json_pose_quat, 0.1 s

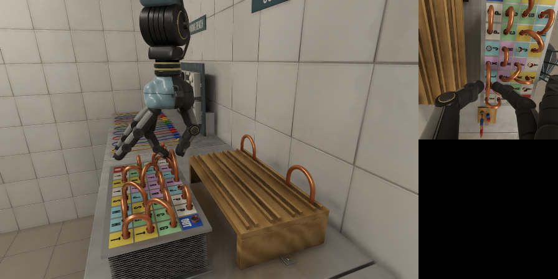R 603 -76 171, -2 -1 -100, -100 1 2, 16, tips 0 -21 176, 30 123 159, 0 18 179, -30 121 160. Camera 512 -628 382, 31 89 -32, 94 -33 -2
{"arm": {"position": [0.603, -0.076, 0.171], "rotation": [0.009, 0.704, -0.710, -0.005], "gripper": 0.016, "thumb": [0.000, -0.021, 0.176], "index": [0.030, 0.123, 0.159], "middle": [0.000, 0.018, 0.179], "ring": [-0.030, 0.121, 0.160]}}

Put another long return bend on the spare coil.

{"arm": {"position": [0.603, -0.076, 0.172], "index": [0.030, 0.124, 0.158], "middle": [0.000, 0.019, 0.178], "ring": [-0.030, 0.124, 0.158]}}
